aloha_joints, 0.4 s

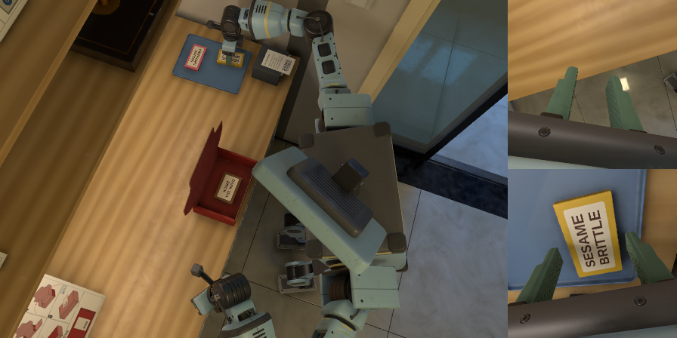R joints 108 90 -103 78 93 -75 -2, 358 -679 45, -1 0 -100, -19 -98 0, 71. L joints 128 59 -87 127 86 -90 12, 452 251 259, 38 0 -93, -76 -57 -31, 33. Torso joints 446. Base. Camera 405 348 1591, -8 -33 -94, -100 3 7
[2.236, 1.035, -1.517, 2.215, 1.505, -1.575, 0.212, 0.30, 1.893, 1.578, -1.790, 1.364, 1.631, -1.306, -0.032, 0.64, 0.446, 0.000, 0.000, 0.000]

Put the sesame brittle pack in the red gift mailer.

[2.236, 1.036, -1.517, 2.215, 1.505, -1.575, 0.212, 0.30, 1.846, 1.559, -1.816, 1.344, 1.652, -1.233, -0.038, 0.64, 0.446, 0.000, 0.000, 0.000]
